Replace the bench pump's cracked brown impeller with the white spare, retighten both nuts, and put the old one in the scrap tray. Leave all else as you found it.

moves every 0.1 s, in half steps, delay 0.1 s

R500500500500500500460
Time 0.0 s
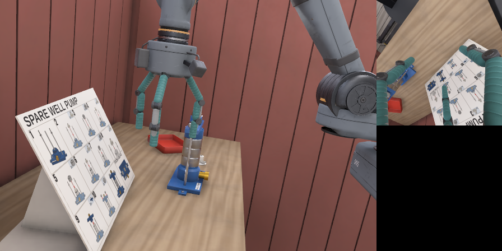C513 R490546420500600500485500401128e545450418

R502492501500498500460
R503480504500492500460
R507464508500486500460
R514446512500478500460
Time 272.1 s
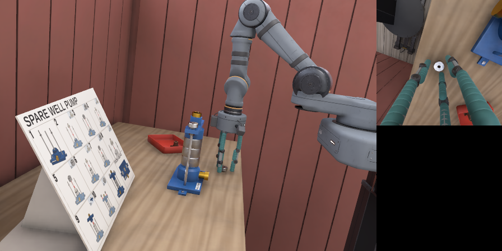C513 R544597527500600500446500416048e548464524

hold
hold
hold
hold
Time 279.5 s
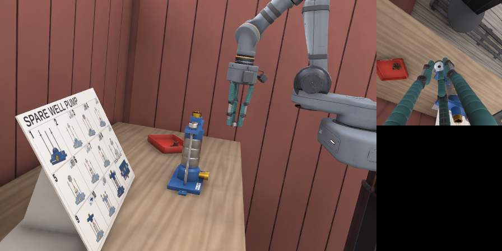C513 R545549525500600500596500471029e589440508

R474448489500462500500
R473452486500462500500
R471456483500464500500
R464462482500464500500
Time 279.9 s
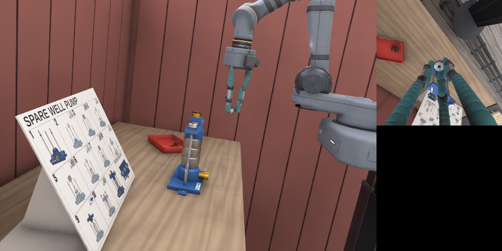C513 R540539523500600500600500496029e590439507

R461466480500464500500
R455472477500462500500
R451476473497462501500
R446484470499464502500
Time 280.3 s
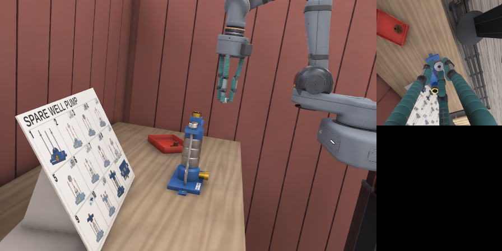C513 R529531517500600500596500528029e584440507

R441490470499464502500
R441498470500466500500
R444504469500470500500
R460512477499480502500
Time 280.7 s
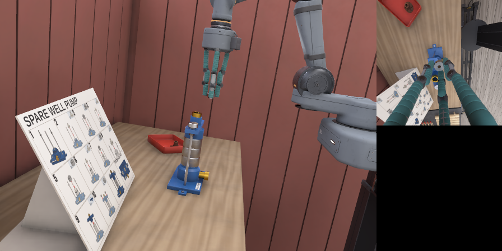C513 R518530512501600500587499549029e573443505

R475516487499488502500
R489514495499494502500
R498508499
hold
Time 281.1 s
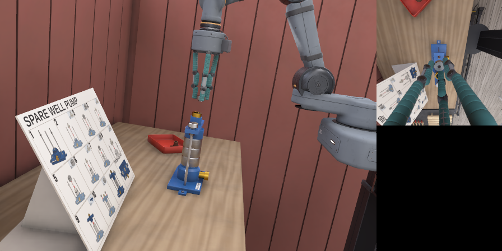C513 R513534509501600500583500556029e570445505

R502500501
hold
hold
R500518500
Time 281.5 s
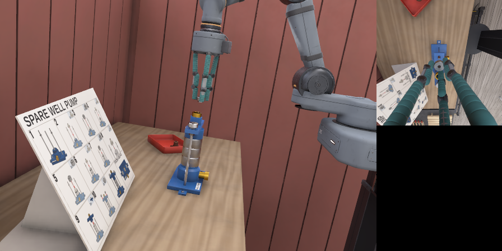C513 R513534509500600500583500556029e570445505

R500536500
R500544500501500503500
R500542500
R500530500500500500500
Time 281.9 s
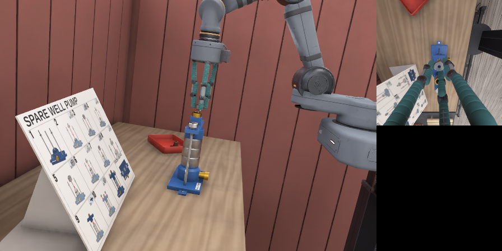C513 R513543509500600500583500556029e568445505

R499518502
R500510500
R500508500
R500504500
